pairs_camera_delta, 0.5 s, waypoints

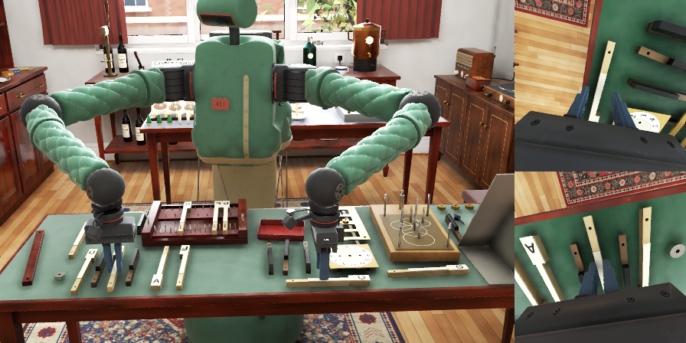R -349 232 1307, 1 94 34, -100 4 -8, 11. L 154 230 1258, 1 94 34, -2 -34 94, 40. Base. Camera 1490, -1 -94 -34

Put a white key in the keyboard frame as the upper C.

R: position x=+13 y=-77 z=+3 rotation rx=+0.3 ry=+0.5 rz=+0.0 grip=-11 | L: position x=+0 y=-1 z=+0 | base forward=+0 left=+0 turn_left=+0.0
